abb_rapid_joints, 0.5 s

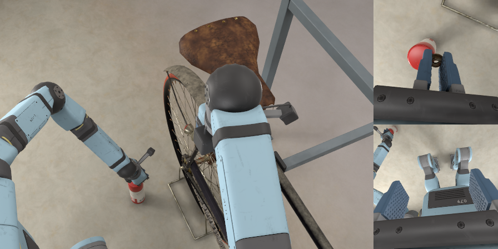R joints 125 9 -83 75 -58 109 -106, 511 23 1146, 0 0 -100, 0 -100 0, 94. L joints 50 51 -112 78 22 -33 92, 487 491 258, 37 17 -92, 20 -97 -10, 15. Torso joints 21. Camera 299 -262 1751, 25 50 -83, 91 -42 3
T_ROB_R: MoveAbsJ [125.2,9.2,-83.3,75.4,-57.8,109.0,-106.2], vmax, fine, tool0;
T_ROB_R: g_MoveTo 94.0;
T_ROB_L: MoveAbsJ [49.7,51.5,-112.3,77.5,22.4,-33.2,91.8], vmax, fine, tool0;
T_ROB_L: g_MoveTo 14.7;
Set_torso [20.8];

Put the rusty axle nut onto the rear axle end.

T_ROB_R: MoveAbsJ [125.1,9.3,-83.3,75.6,-57.9,108.8,-106.1], vmax, fine, tool0;
T_ROB_L: MoveAbsJ [44.4,52.0,-106.5,82.3,-9.8,-44.3,104.1], vmax, fine, tool0;
T_ROB_L: g_MoveTo 0.0;
Set_torso [22.1];
